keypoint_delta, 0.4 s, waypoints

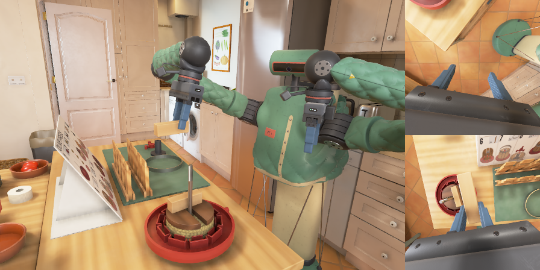R -66 175 710, -21 97 -14, -56 -1 83, 27. L 312 215 667, 0 100 0, 53 0 85, 76. Base. Camera 476, 1 28 96, 100 -2 0

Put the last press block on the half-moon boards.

R558485410485500522515501477 L500500500
